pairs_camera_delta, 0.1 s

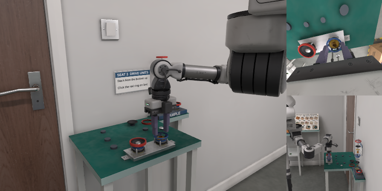R 64 127 751, 2 97 22, 83 -14 54, 41. Base. Camera 354, -2 -98 -22

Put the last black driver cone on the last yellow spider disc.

position x=-9 y=-11 z=+16 grip=+19 | base forward=+0 left=+0 turn_left=+0.0
